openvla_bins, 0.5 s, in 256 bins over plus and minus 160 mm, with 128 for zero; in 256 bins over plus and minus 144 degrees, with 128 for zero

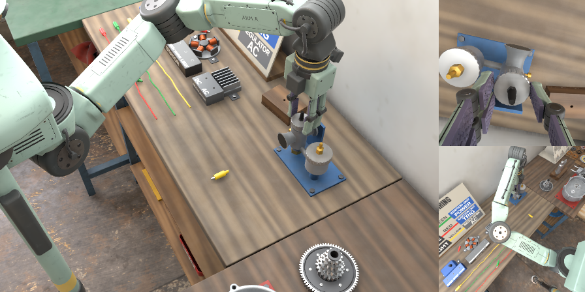R 174 -62 997, 2 64 77, -64 -58 50, 41. Base. Camera 1710, -2 -64 -77

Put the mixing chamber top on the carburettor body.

128 129 128 128 147 150 67 128 128 128
